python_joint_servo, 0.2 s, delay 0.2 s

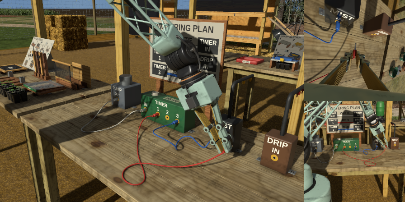R joints 83 56 79 -43 30 2, 53 -1058 93, -29 -40 -87, -69 -54 48, 13. Torso joints 147. Base. Camera -683 -699 538, 93 -14 -34, -14 -99 1
arm.servo_j([1.440, 0.972, 1.374, -0.748, 0.524, 0.041])
arm.gripper.move(0.013)
torso.move(0.147)
base.move(0.000, 0.000, 0.000)

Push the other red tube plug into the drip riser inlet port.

arm.servo_j([1.519, 1.086, 1.140, -0.629, 0.564, -0.167])
arm.gripper.move(0.000)
